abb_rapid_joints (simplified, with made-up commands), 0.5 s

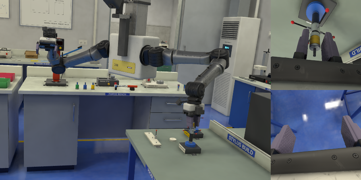R joints 46 49 -13 120 -96 82 -4, 504 -255 1203, 52 64 -57, 79 -61 4, 94. L joints 72 112 -97 111 82 -64 72, 237 641 939, 3 9 -100, -94 34 0, 28. Torso joints 359. Base. Camera 1478 1315 1384, -74 -64 -21, -66 75 8
T_ROB_R: MoveAbsJ [46.2,49.3,-13.3,120.3,-96.3,81.6,-4.1], v10, fine, tool0;
T_ROB_R: g_MoveTo 94.0;
T_ROB_L: MoveAbsJ [71.9,111.6,-96.9,111.5,81.6,-63.8,72.5], v10, fine, tool0;
T_ROB_L: g_MoveTo 27.7;
Set_torso [359.4];
Set_base [0.0,0.0,0.0];

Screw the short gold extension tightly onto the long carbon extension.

T_ROB_R: MoveAbsJ [46.3,49.3,-13.3,120.3,-96.3,81.7,-4.0], v10, fine, tool0;
T_ROB_L: MoveAbsJ [72.3,110.4,-96.9,107.7,89.2,-65.6,66.9], v40, fine, tool0;
T_ROB_L: g_MoveTo 8.7;
Set_base [0.0,-0.1,0.0];
